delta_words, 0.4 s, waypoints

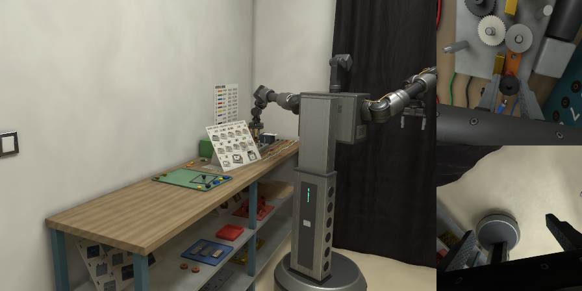R 1234 356 2264, 0 100 0, 70 0 -72, 110. L 303 532 2860, 0 100 0, -91 0 41, 29. Base. Camera 612, 0 20 98, 100 0 0

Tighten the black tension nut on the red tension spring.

L left 1 near 1 cw 52 close 29 B500500500
